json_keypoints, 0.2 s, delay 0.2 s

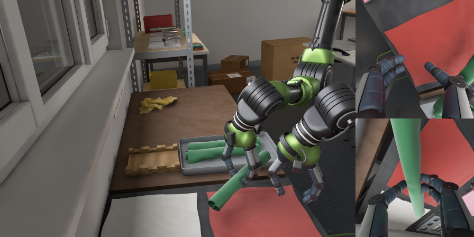R 491 128 882, 0 14 -99, -65 75 11, 25, tips 0 -24 146, 12 18 148, -12 19 148. L 395 248 901, 1 1 -100, 87 -49 0, 40, tips 0 29 145, 12 -28 146, -12 -28 147. Base. Camera 679 842 1370, -3 -92 -39, -100 7 -7
{"right": {"points": [491.8, 111.3, 1000.9, 506.2, 110.9, 879.7, 476.7, 144.9, 884.5], "thumb": [0.0, -23.7, 146.0], "index": [11.5, 18.3, 147.6], "middle": [-11.5, 19.0, 148.1]}, "left": {"points": [394.5, 247.5, 1021.2, 421.7, 233.7, 901.3, 369.2, 263.2, 901.1], "thumb": [0.0, 29.3, 145.4], "index": [11.5, -28.4, 146.2], "middle": [-11.5, -27.8, 146.7]}, "base": [0.0, 0.0, 0.000]}

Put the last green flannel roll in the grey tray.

{"right": {"points": [491.8, 110.8, 1001.7, 501.5, 116.0, 881.2, 481.5, 139.0, 884.5], "thumb": [0.0, -5.6, 139.6], "index": [11.5, 4.2, 142.7], "middle": [-11.5, 3.5, 142.7]}, "left": {"points": [394.5, 246.9, 1021.3, 421.8, 233.3, 901.4, 369.1, 262.8, 901.3], "thumb": [0.0, 28.9, 144.8], "index": [11.5, -28.5, 146.2], "middle": [-11.5, -28.2, 146.7]}, "base": [0.0, 18.7, 0.000]}
